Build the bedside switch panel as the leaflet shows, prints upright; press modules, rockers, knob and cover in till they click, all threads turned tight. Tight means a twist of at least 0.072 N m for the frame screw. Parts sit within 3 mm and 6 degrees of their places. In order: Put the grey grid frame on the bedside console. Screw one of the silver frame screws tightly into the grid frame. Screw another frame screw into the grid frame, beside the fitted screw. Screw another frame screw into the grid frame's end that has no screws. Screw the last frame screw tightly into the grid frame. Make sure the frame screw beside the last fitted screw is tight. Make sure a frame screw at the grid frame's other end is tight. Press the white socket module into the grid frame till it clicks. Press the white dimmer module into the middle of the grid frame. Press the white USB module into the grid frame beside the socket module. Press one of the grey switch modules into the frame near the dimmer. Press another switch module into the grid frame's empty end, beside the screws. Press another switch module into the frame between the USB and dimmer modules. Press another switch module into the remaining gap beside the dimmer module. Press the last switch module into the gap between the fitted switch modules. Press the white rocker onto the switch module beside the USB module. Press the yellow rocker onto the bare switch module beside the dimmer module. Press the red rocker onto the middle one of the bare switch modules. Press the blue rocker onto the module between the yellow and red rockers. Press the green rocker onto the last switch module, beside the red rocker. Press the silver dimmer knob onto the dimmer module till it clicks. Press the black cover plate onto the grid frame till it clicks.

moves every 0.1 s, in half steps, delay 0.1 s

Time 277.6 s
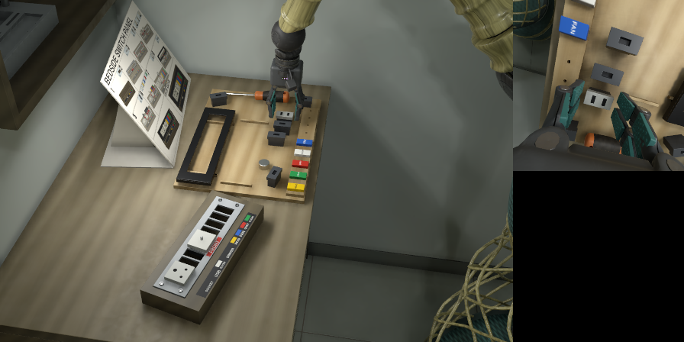C541 R520758611500600500402500519059e556594566

R501502498
hold
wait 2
R500500500501498498460
R500500500501498498460
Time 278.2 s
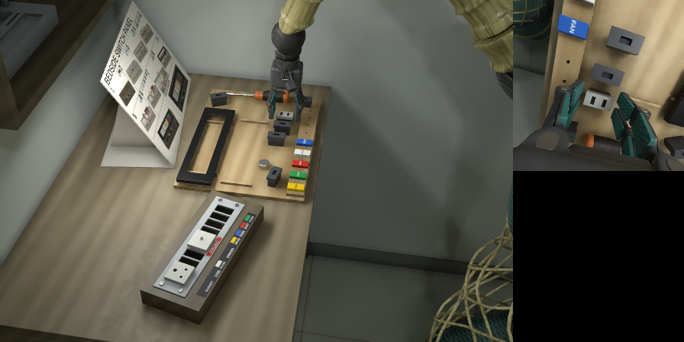C541 R520758611500600500402500519058e556594566

R500498497500500500460
R501498498500500500460
R502500501500500500490
R500500500500500500490
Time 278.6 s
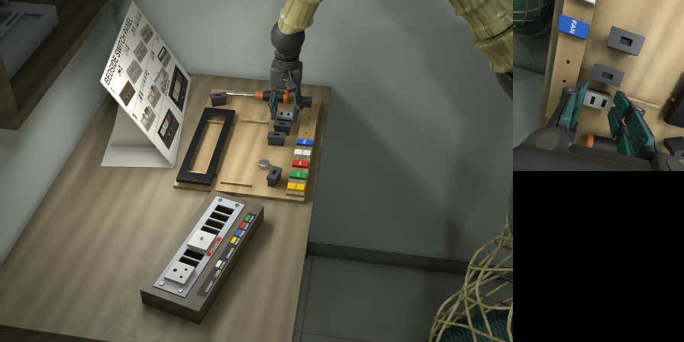C541 R520758611501600500402501518046e556594566

R500494500500500500490
R501486498
R501472498
R501456498
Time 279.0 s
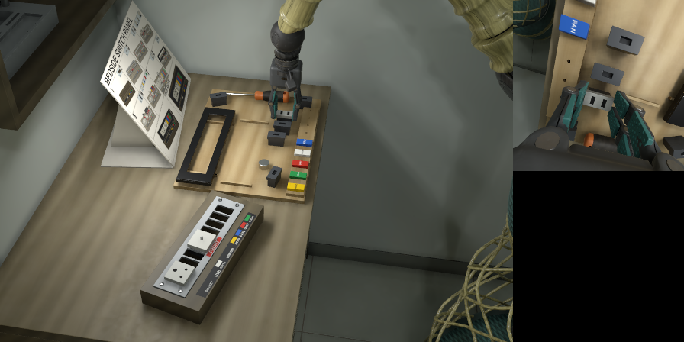C541 R520756611501600500402501518046e557593564

R497446490500496500500
R490440474500486500500
R482450452500472500500
R472472429500458500500
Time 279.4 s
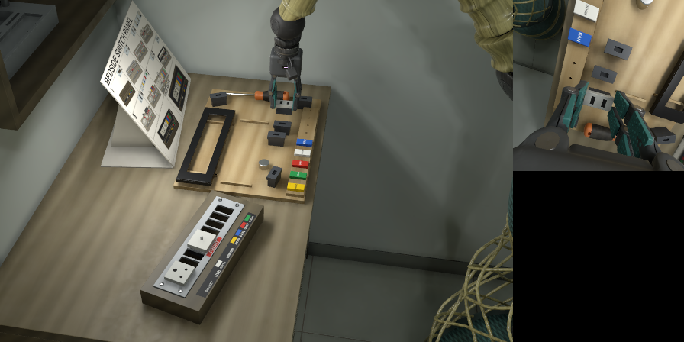C541 R518745607500600500401500510046e563585557

R462490409500444500500
R453496394500434500500
R451498385500430500500
R452498383500430500500
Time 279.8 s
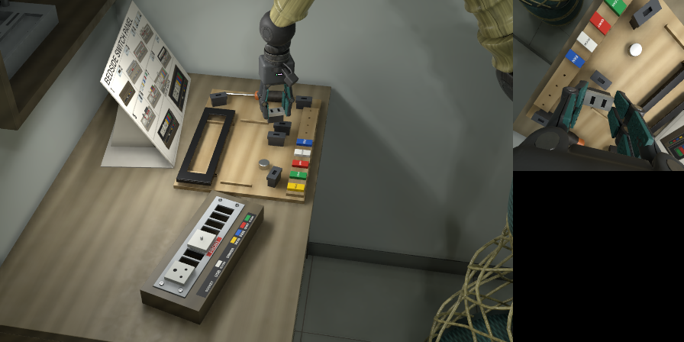C541 R509742587501600501406501466046e564584548

R451498385499430502500
R451498385497430500500
R451500385497428500500
R452500383499428502500
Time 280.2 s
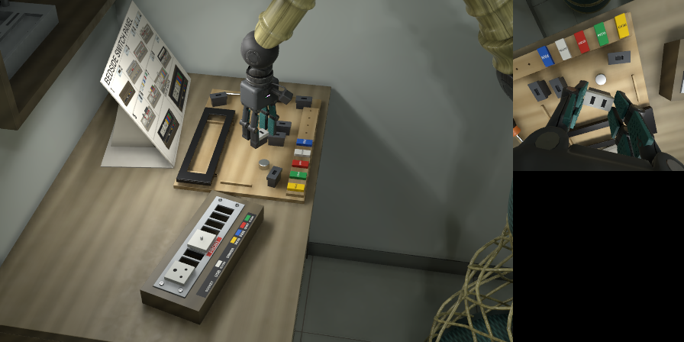C541 R499742565501600501431501427046e563584542

R451498385499430502500
R451498385498430499500
R452500386498430499500
R451500385499430502500
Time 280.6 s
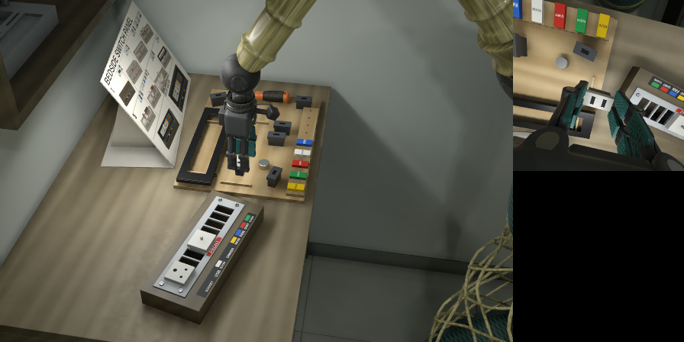C541 R488742539501600501480501402046e559587536

R452498386499430502500
R451498385499428502500
R451500385497430500500
R451500385497430500500
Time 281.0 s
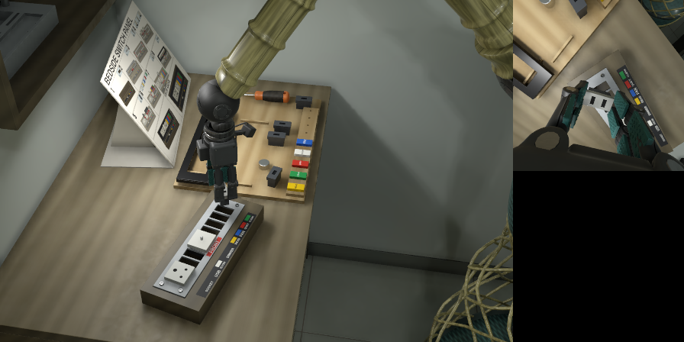C541 R476742511501600501540501408046e552595530

R451500388499430502500
R455498393499434502500
R460498405499442502500
R469500427499456502500
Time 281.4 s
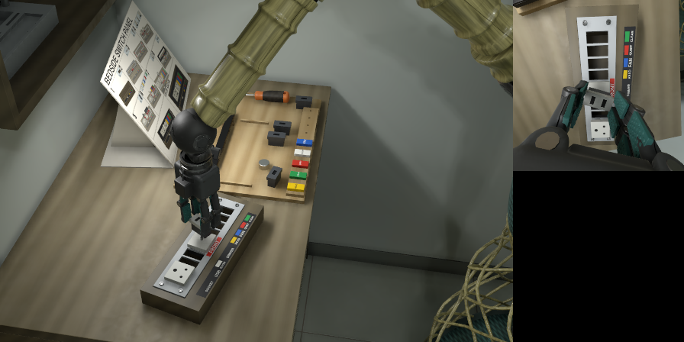C541 R465742487501600501580500440046e544604525

R478500450499470502500
R488500470499482502500
R496506486500490500500
R498516496
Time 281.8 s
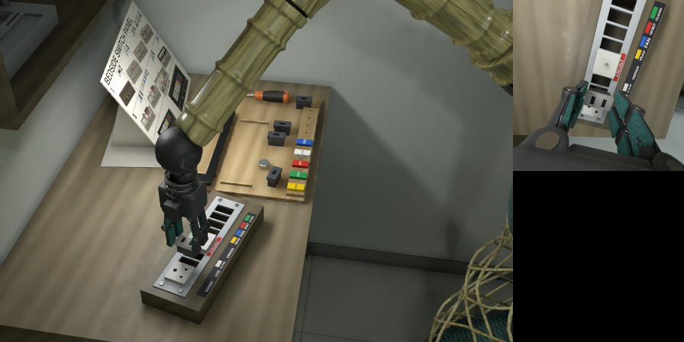C541 R461742477500600501591500457046e542608523

R500520500
R500516500
R500508500
hold
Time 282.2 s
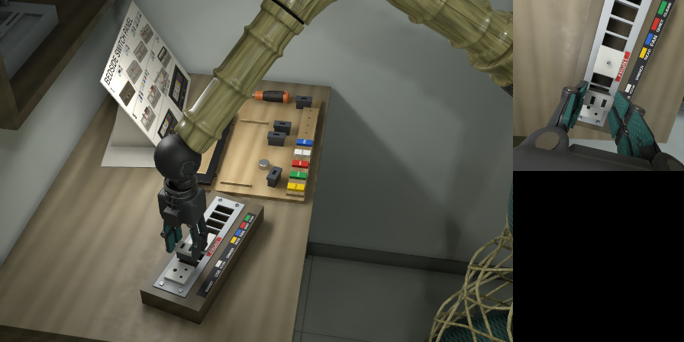C541 R460746477500600501591500459046e540610522

hold
hold
R502508501
R502516501
R500514500
